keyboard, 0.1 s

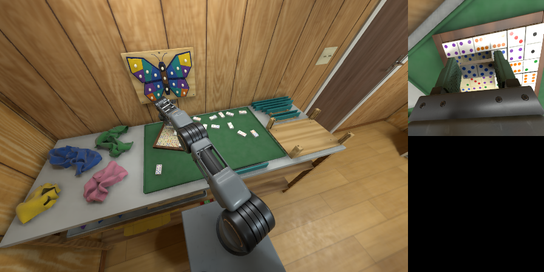R -220 615 675, 4 95 30, 99 0 -13, 56. Base. Camera 689, 0 75 67, 100 0 0

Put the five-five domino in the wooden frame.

> a1 f2 w2 x10
